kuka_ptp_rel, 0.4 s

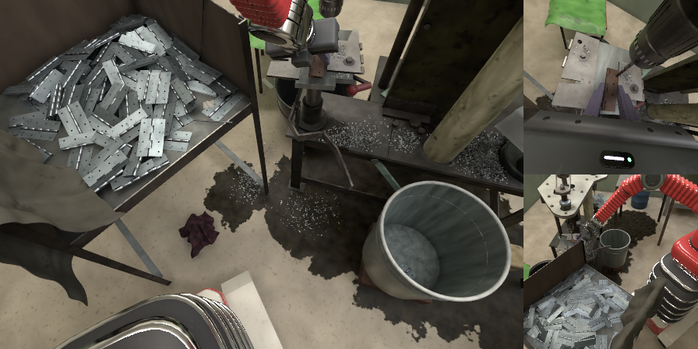R joints 47 61 82 91 -7 74, 546 -609 667, 32 -52 -79, -61 -75 25, 30. Camera 104 -286 1147, 44 -15 -89, -44 -89 -7

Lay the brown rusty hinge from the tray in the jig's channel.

PTP_REL {A1 -0.03, A2 0.59, A3 -0.85, A4 2.83, A5 -0.06, A6 -2.82}
GRIP(45.3)
